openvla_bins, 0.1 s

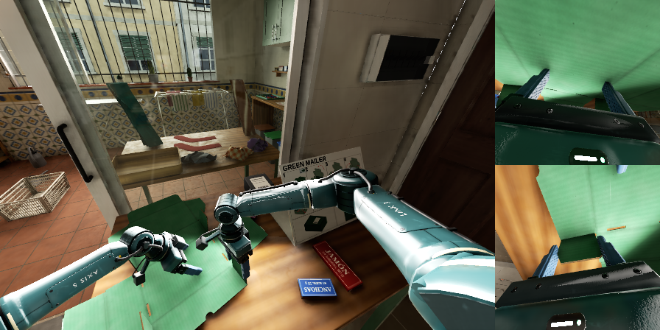R -29 301 541, 11 91 40, -61 -26 75, 72. L -190 311 595, 42 57 70, -62 -39 68, 100. Base. Camera 583, 0 -87 -50

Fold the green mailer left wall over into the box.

130 133 119 129 138 134 157 133 130 124 128 136 133 232 128 128 128
